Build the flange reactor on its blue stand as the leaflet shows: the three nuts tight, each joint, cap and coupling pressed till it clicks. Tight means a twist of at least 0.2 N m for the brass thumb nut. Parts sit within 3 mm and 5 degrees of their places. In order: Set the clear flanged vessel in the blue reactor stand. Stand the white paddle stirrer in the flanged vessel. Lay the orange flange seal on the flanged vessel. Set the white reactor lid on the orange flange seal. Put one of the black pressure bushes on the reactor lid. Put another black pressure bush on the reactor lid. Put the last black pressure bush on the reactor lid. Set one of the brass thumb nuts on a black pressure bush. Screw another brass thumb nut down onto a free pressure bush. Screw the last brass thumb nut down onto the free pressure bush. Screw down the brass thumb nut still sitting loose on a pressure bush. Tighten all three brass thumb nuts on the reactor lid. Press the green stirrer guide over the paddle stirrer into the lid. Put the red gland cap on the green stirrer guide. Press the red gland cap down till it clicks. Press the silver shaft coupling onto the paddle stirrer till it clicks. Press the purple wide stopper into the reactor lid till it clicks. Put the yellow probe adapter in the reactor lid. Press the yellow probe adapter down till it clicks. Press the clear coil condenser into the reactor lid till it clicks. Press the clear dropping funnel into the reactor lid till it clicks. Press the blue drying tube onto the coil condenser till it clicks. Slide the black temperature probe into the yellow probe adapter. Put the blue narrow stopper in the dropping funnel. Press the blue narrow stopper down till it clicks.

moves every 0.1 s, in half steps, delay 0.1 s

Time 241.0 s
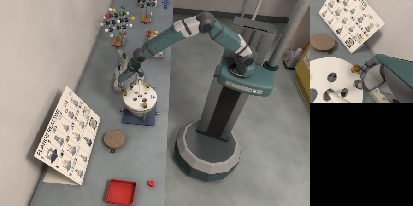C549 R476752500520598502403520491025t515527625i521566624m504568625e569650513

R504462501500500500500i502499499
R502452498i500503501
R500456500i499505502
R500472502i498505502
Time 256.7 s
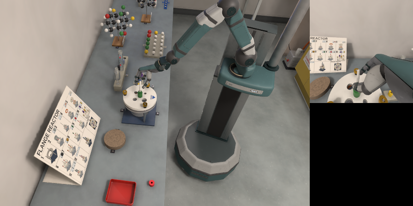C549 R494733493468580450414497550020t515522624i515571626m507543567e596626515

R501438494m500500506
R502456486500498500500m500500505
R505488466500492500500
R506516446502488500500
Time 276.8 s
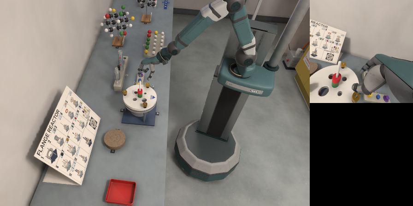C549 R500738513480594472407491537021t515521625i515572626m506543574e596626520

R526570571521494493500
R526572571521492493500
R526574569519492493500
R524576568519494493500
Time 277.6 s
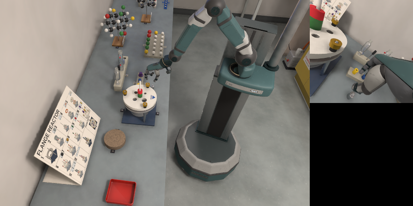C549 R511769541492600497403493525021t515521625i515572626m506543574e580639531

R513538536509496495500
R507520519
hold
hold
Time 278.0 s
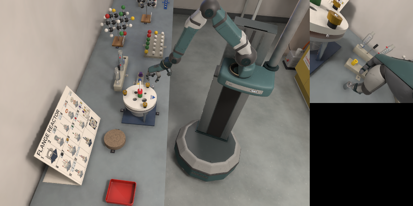C549 R513775545494600501403494523021t515521625i515572626m506543574e577642534

R500498502500500500500
R500502500t500506500i500494500
R502522498t501514497i501485497m500500499
R504544499t500505500i500495500m500501500
R504554499t501517495i502483494m500500499
R502550500t499496501i499504501m500500501
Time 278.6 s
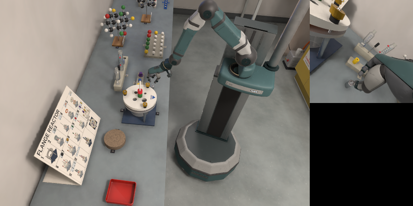C549 R513780545494600501403494523008t515530624i516563625m506543573e572648535

R500530500m500500501
Ri499510503
Rt500496501
hold
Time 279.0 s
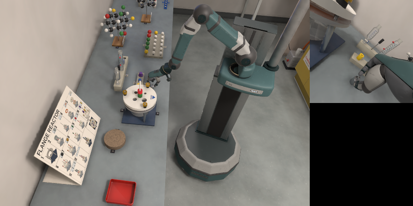C549 R513786545494600501403494523012t515528624i515565625m506544574e570651536

hold
hold
hold
R502500500
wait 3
Rt500506500i500494500
hold
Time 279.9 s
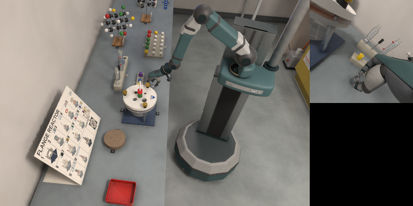C549 R513786545494600501403494523012t515528625i515565626m506544574e570651536

Rt500506500i500494500
Rt500505500i500494500
Rt500505500i500494500
Rt500503500i501493500
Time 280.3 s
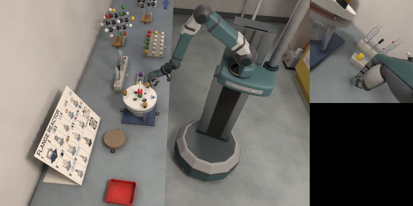C549 R513786545494600501403494523001t515534625i516558626m506544574e570651536

Rt500499499i501493499
Rt501504499i501495498
Rt501508497i501492496m500500497
Rt502513496i502491496
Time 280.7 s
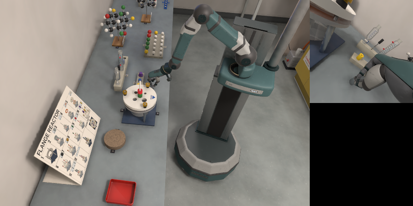C549 R513786545494600501403494523000t515535624i516554625m506544574e570651536

R500488498500498500500m500500497
R498466498t501510497m500500497
R497438491500498500500t501506499i501493498m500500497
R494416483500496500500t500504499i500496498m500500497
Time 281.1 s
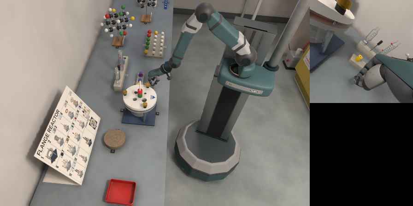C549 R513779545494600501403494522000t515536624i517555625m506544570e574645534

R490404472500494500500t500505499i500495498m500500497
R487398466500492500500t501506498i501494498m500500497
R487396464500492500500t501507498i501492498m500500497
R487398464500492500500t501508497i501491497m500500497
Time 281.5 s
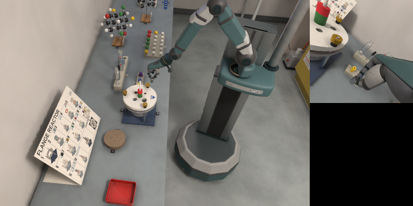C549 R511759539494600501402493517000t515536624i516555626m506544566e587632529

R486398461500492500500t501509497i501490496
R484398461500490500500t501510497i502490496m500501498
R484406457500490498500
R483418451500490500500
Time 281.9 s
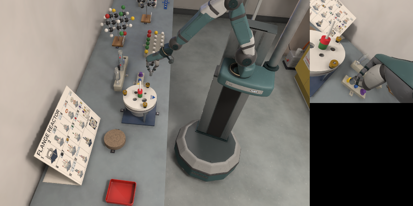C549 R508738531494600501401494511000t515536624i517554625m506545564e601623524

R477430438500488500500
R471440425500484500500
R467446412500482500500
R466448406500482500500
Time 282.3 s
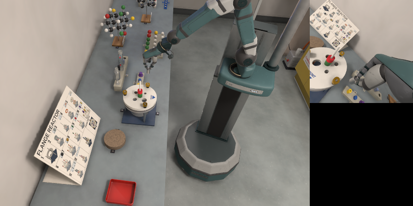C549 R503725516494600501400494500000t515536624i517554625m506545563e605621520

R466452404500482500500
R466456404500482500500
R469466412500484500500
R476480432500488500500
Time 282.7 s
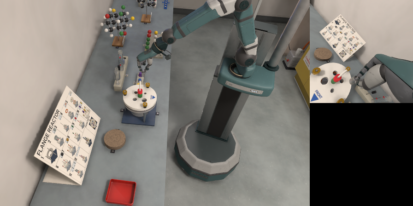C549 R496716498494600500401494487000t515536624i517554625m506545563e603622515

R486490456500492500500
R495496477
hold
hold
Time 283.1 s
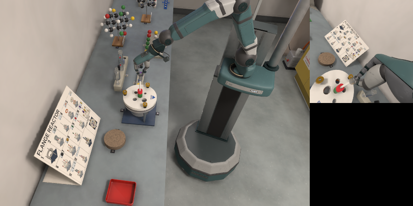C549 R494715492494600499402494483000t515536624i517554625m506545563e602623514

hold
hold
R498508500502496500500
R496516499506494501500t502511497i501492497m500500499
R496520499504494501500
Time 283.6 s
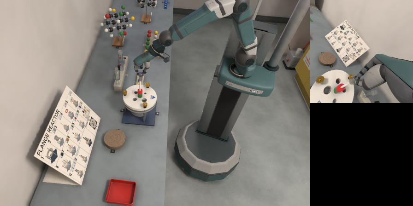C549 R494717492494600501402494481000t515536624i517554625m506545563e601624514

R498518500
R500518502
R500516502
R500512500
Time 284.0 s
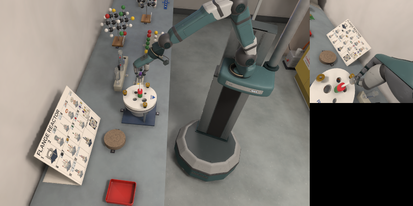C549 R493720492493600502402494480000t515537624i516555625m506545563e599624513

hold
R500508500
hold
R500510500t503512496i502488496
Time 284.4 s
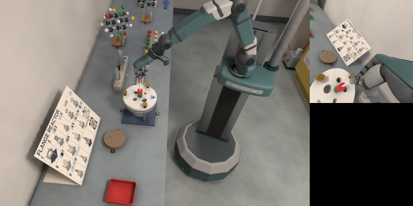C549 R493720492493600502402494480000t515537624i516555625m506545563e599624513

R500516500t503518493i503483493m500500501
R500524500i503482492
R500532500t503519493i503481492
R500532500
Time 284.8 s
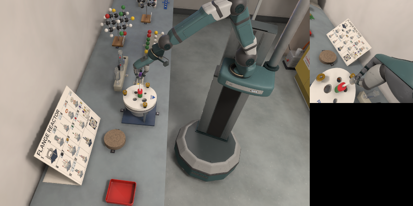C549 R493721492493600502402493480000t515538624i517555626m506545563e598625513

R500538500
R500542500
R500536498
R500536498
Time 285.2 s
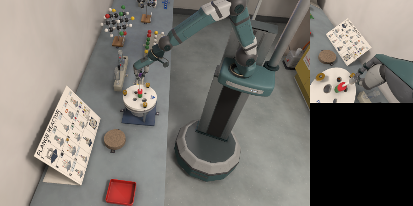C549 R493723493492600501402492480000t514539623i523554626m506545563e597625513

hold
hold
R500526498
R500516498
R500508498
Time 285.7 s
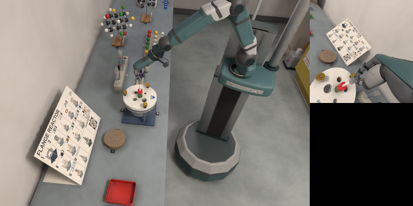C549 R493722493493600502402493480000t514539624i523553626m506545563e598625513

R502500498
R502498498
hold
hold
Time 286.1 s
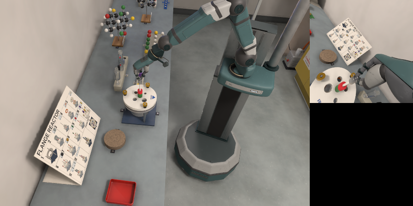C549 R493722492494600502402494480000t514539624i523553626m506545563e598625513

R500498498t502509497i497490496
R500494498t501500500i499500500
R500478498t500498500i501502500
R500464502t500496500i502504500
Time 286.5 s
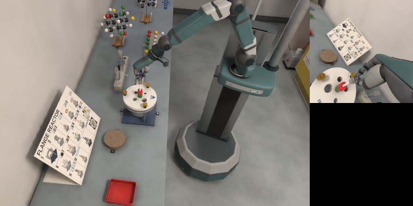C549 R493721492494600502402494480000t513537624i522555626m506545563e599625513

R502472514502500500500t501490500i501511500m500499503
R500494528504502501500t501489500i498513500m500499506
R499524548504504501500i496510500m500500506
R498548568506506501500i495505500m500500506
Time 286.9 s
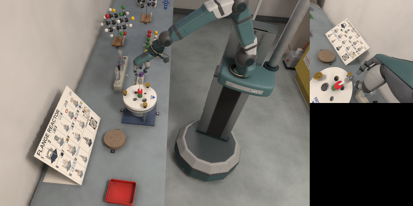C549 R493719498493600504402494481013t514527624i521567626m506544569e600624515

R500562583508508501500t501498501m500500505
R501566589508508501500i497500500
R501566591508508501500i497500499
R499566591508508501500m500500501
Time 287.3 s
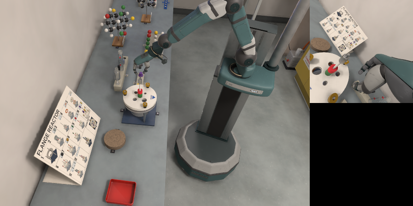C549 R493732515493599509401494486016t515525625i516568626m506544573e594627519

R498566593508508501500i499500500
R498566593508508501500
R500566593508508501500
R501566591508508501500
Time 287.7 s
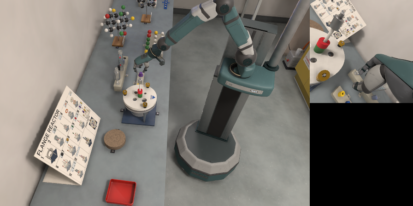C549 R492746533493599515401494492016t515525625i515569626m506544574e586632525

R499566591508508499500
R499566591508508499500
R498566593508508499500
R499564591508506499500
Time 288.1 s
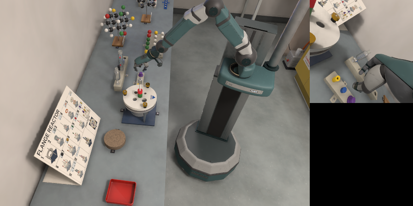C549 R492759552495598521400495497016t515525625i515569626m506544574e578641533

R499564591508506499500
R499562587508506499500
R502550571506506501500
R501536551506504501500
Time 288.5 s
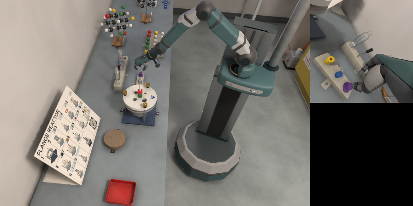C549 R491772569496597526400496501016t515525625i516569626m506544574e572650542

R500518526
R501506510
hold
hold
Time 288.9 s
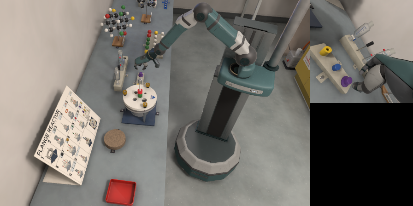C549 R491774573496596527400496502016t515525625i516569626m506544574e571653544

R502514498t500496500i499504500
R504528499
R504542499i500503500
R502544500
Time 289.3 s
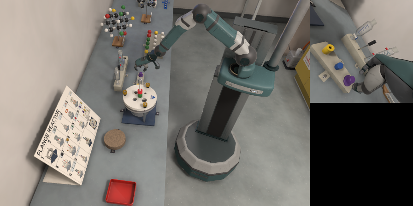C549 R492779572496596527400496502021t515522625i515572626m506544574e569656544

R500540500
R500530498
R500516498
hold
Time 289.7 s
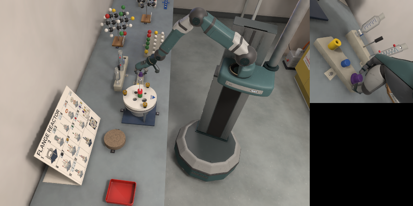C549 R492786572496596527400496502022t515521625i515572626m506544574e567660545

R500500500
hold
Rt501507500i500494500
hold
Rt500507500i499494500
Rt500506500i500494500
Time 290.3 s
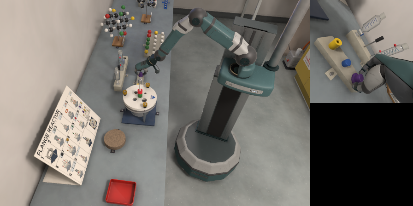C549 R492786572496596527400496502014t515527625i515567626m506544574e567660545

Rt500506500i500494500
Rt500506500i501493500
Rt500503499i500496499
Rt500507497i501493497m500500499
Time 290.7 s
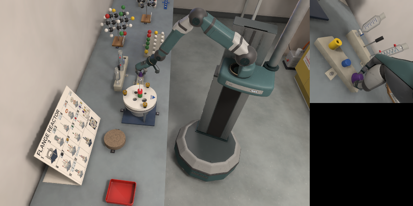C549 R492786572496596527400496502009t515530626i515563627m506544574e567660545

Rt501511496i502489496m500500497
Rt501512496i502489496
R500496500m500500497
R500476500m500500497
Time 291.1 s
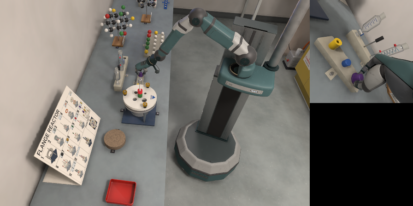C549 R492786572496596527400496502008t515530624i516562625m506544571e567660545

R505454497t501511497m500500497
R518442489500498498500
R534444477m500500497
R556450462500496500500
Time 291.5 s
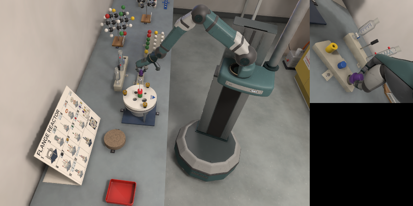C549 R494777571497596527400496501008t515531624i516562625m506544568e572651543

R575454446500496500500
R582454437500494500500m500500497
R581454433500492500500
R575452428500490498500
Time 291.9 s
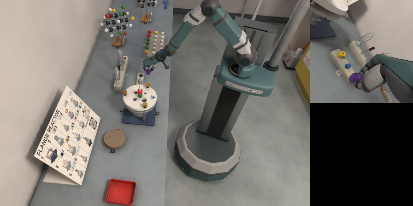C549 R509767560495596527400495497008t515531624i516562625m507544565e582637536

R570450424498488498500m500501498
R561446418500486498500
R551444415500482498500
R540442409500480498500
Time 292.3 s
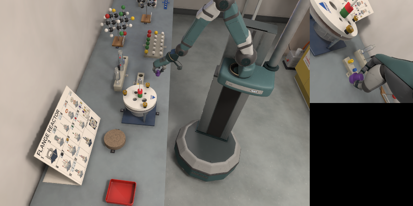C549 R523756544492596527401496488008t515531624i516562625m507545563e597626528

R526440405498478500500
R511440401498476500500
R495440400498476498500
R479440400498476498500
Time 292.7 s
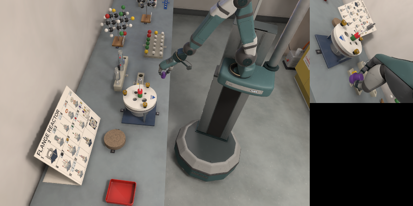C549 R528744526488596525404496472008t515531624i516562625m507545563e610619521

R464442402500476500500
R452444404500478500500
R443448409500480500500
R438456414498482500500
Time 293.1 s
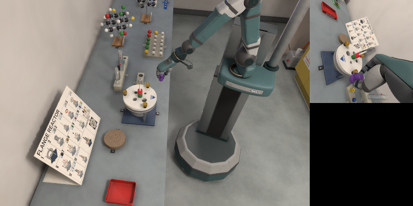C549 R520732507485596523410496457008t515531624i516562625m507545563e613618517

R437468420498486500500
R440498428498488500500
R446532439500490500500
R455568451500492502500
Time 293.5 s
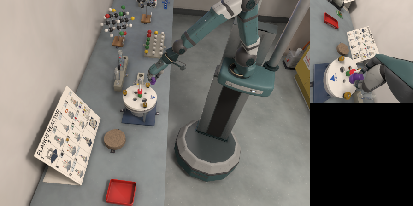C549 R508728492484596522414497448008t515531624i516562625m507545563e604622512

R463588462500494502500
R476580474
R484560483
R493532491t502511497i501490497
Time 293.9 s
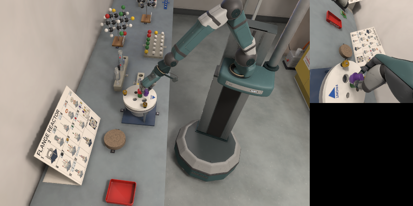C549 R501744485483596521416497445008t515531624i516562625m507545563e590630508

hold
hold
R502500500500500500500
R500502500
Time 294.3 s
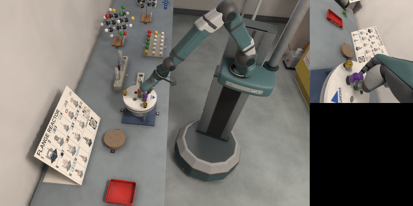C549 R500747484482596521417496445008t516530624i515562625m507545563e589631507

R500510502498502500500
R497516504498504500500
R497520504
R498518502
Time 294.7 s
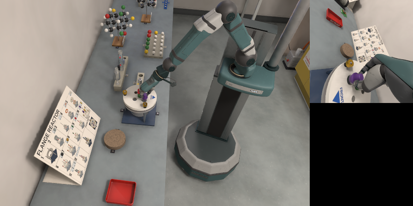C549 R500749485483596520416496446008t516530624i515562625m507545563e587632507

R500516502
R502514502
R500508500
R500504500
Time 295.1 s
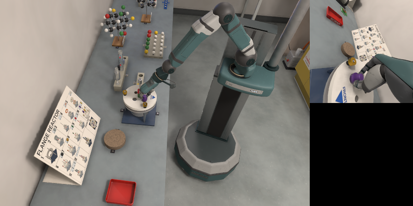C549 R500752485483596520416496447008t516530624i515562625m507545563e586634507

hold
hold
R500508500t501514496i502488496
R500518500t502520494i503482494
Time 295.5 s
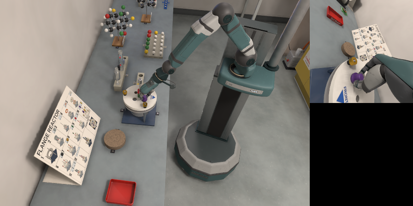C549 R500753485483596520416496447008t516530624i515562625m507545563e585634507

R498524502i503481493
R500526502
R500534502t503519494
R500540502t502519494
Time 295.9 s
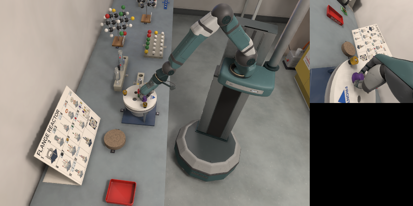C549 R500754485482596520416495447007t515532624i515562625m507545563e584635506

hold
hold
R498540502
hold
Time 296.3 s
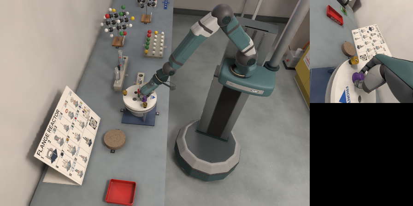C549 R500755485481596520416494447007t514532624i515563625m507545563e584636506

R498538502t503517495i503481494
R498530502t503514496i503484495
R500520502t502512497i502486496
R500510500t502511497i502487496
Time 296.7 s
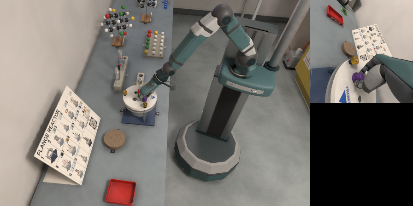C549 R500755485482596520416495447007t514532624i515563625m507545563e584635506

R500500500t502510498i502488497
R500492500t502509498i502489497
R500486500t502509498
R502486500t501508498i501490497
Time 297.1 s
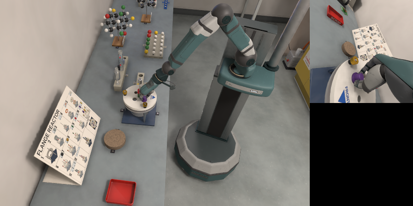C549 R500754485483596520416496447008t515531624i516563626m507545563e585635506

hold
hold
Rt500508498
Rt500506498i501493498
Rt500502499i500498499
